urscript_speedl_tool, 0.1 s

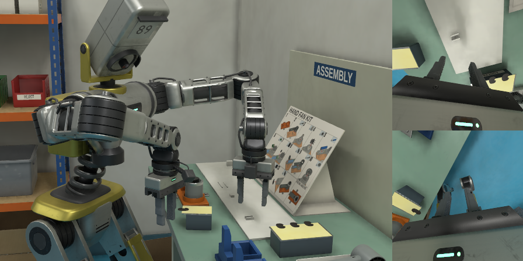R -72 508 1208, 0 100 1, -54 1 -84, 32. L 164 518 1361, 0 100 0, 94 0 -33, 56. Base. Camera 604, 0 23 97, 100 -1 0

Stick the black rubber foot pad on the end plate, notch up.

speedl(in_tool([-0.004, -0.003, -0.002, 0.00, 0.00, 0.00]), a=5) # right
rq_move(180) # right
speedl(in_tool([0.000, 0.000, 0.000, 0.00, 0.00, 0.00]), a=5) # left
rq_move(124) # left
set_base([-0.175, 0.000, 0.01])
